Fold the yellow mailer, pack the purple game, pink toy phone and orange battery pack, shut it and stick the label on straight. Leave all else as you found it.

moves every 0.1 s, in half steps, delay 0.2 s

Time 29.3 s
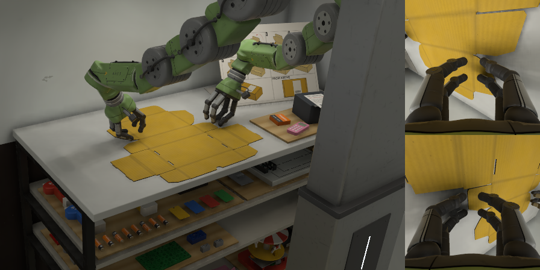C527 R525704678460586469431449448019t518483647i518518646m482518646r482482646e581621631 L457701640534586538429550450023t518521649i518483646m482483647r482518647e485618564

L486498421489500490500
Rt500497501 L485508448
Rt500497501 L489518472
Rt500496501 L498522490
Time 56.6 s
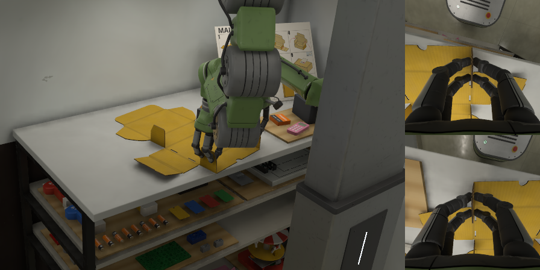C527 R553697644500600500433500425000t518495647i518509646m482509646r482494645e603638585 L516697602500600500433500425000t518506647i518492646m482491646r482506646e525635525

R479498464502512499500e507506492 L462500480500510500500
R474500457500514500500 L453500475501514502500
R467500453499516503500 L449498475501516502500
R468498455499516503500 L450500477500514500500
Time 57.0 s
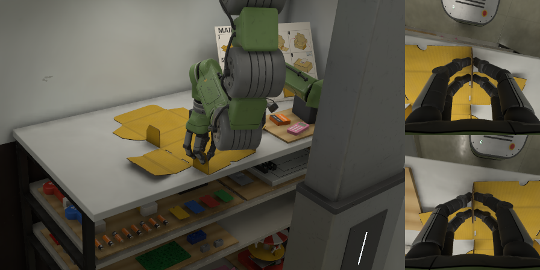C527 R548697636501600500427501432000t518495647i518509646m482509646r482494646e604638584 L506697598500600501426501433000t518506647i518492646m482492646r482506646e526636523

R473498462500514500500 L456500481498512501500
R480500472500510500500 L468500484499510503500
R487500482498506501500 L480500490t500490495r500490495
R496498491 L491500495501502502500
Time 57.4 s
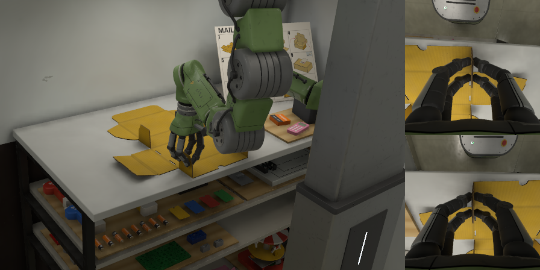C527 R542697629501600501421501438000t518495647i518509646m482509646r482494646e605638584 L498697594500600500421501439000t518506647i518492646m482492646r482506646e526637522

hold
hold
hold
hold
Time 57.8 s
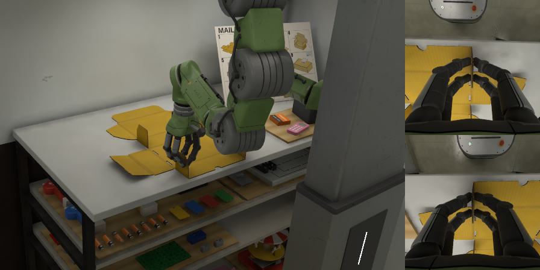C527 R542697628500600500421500439000t518495647i518509646m482508646r482494646e605638584 L497697594500600501420500440000t518505646i518492646m482492646r482506646e526637522

Rt500509496i500490496m500490496r500506498 L501498497t500492496i500510496m500509496r500493497
Rt500503499i500496499m500497499r500502499 Lt500497499i500503499m500503499r500498499
Rt500499500i500501500m500501500r500499500 Lt500501500i500499500m500499500r500501500
Rt500499500i500501500m500501500r500499500 Lt500501500i500499500m500499500r500501500
Rt500498500i500502500m500502500r500498500 Lt500502500i500498500m500498500r500502500
Rt500498500i500502500m500502500r500498500 Lt500502500i500498500m500498500r500502500
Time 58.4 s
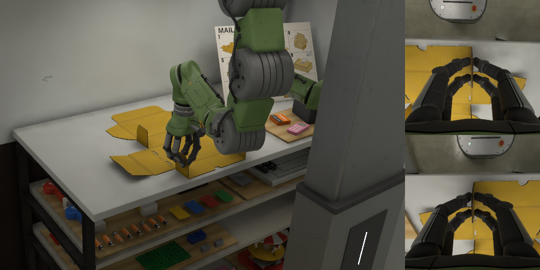C527 R542697628500600500421500439002t518493648i518511647m482510647r482492646e605638584 L497697594500600500420500440002t518507647i518490647m482490647r482508646e526637522

Rt500493500i500505500m500505500r500494500 Lt500507500i500495500m500495500r500505500
Rt500488499i500510499m500510499r500489500 Lt500512500i500490500m500490500r500511500
R501500497t500485499i500515500m500515500r500484501 Lt500515500i500485500m500485500r500516501
Ri500511500m500511500r500488500 Lt500517500i500482500m500482500r500519501
Ri500505500m500505500r500493500 Lt500517500i500481500m500481500r500519500
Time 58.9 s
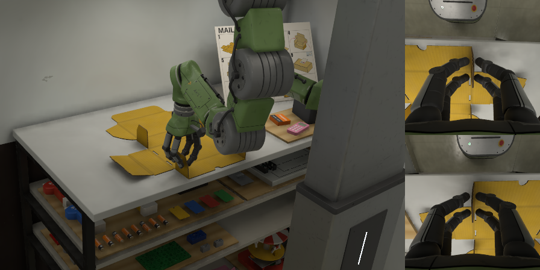C527 R542697628500600500421500439023t518481647i518520646m482520646r482482646e605638584 L497697594500600501420500439023t518520647i518480647m482480647r482518646e526637522

Lt500518500i500481500m500481500r500519500
Lt500517500i500482500m500481500r500519500
Lt500514500i500486500m500486500r500515500
hold
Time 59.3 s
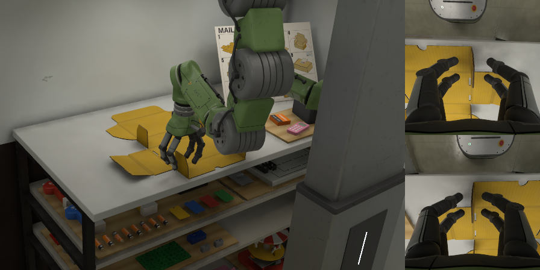C527 R542697628500600500421500439034t518475647i518525647m482525646r482475646e605638584 L497697594500600501420500439063t518539647i518460647m482460647r482538647e526637522

hold
hold
hold
L502494499
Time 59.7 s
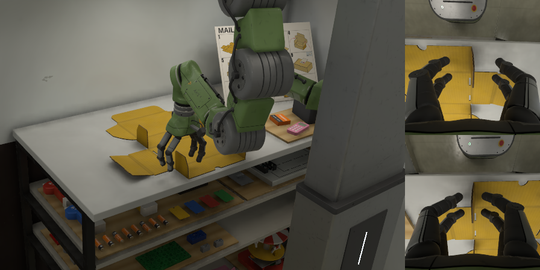C527 R542697628500600500421500439034t518475647i518525647m482525646r482475646e605638584 L497697594500600501420500439084t518550647i518450647m482450647r482550647e526637522

L501466502
R502498499503500501500 L502440510
R501498497507500506500 L505448540502500495500
R503500497511500510500 L507470572505500491500
R505502497514500511500 L508488589507500490500
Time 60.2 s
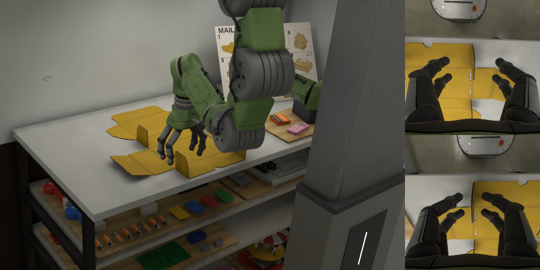C527 R542697628499600501421500439034t518475647i518525647m482525646r482475646e606638583 L497689596500600501420501439084t518550647i518449647m482450647r482550647e525635525

R504502498516500510500 L509502591506500493500
R503502497516500510500 L506526581502500499500
R504502494514500511500 L506548566498500505500
R503500497508500507500 L505558548497500508500
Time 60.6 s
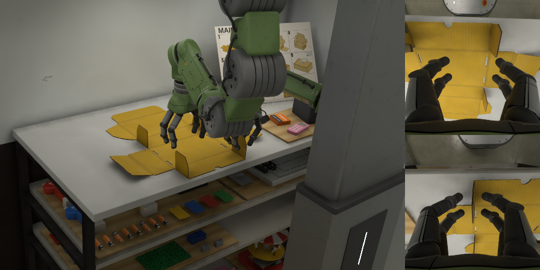C527 R542697628492599512421500439034t518475647i518525647m482525646r482475646e613638578 L499688615506600504421507440084t518550647i518449647m482450647r482550647e520634541

L503554531497500508500
L501542517498500505500
L501532506500500504500
L500528500
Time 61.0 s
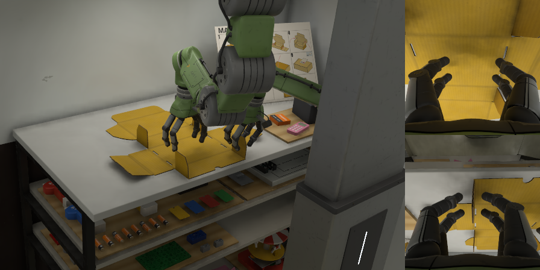C527 R542698628488598516420500439034t518475647i518525647m482525646r482475646e616638577 L499700625501600500420501439085t518550647i518449647m482450647r482550647e518633550

L501526497
L501514497
L500508496
hold
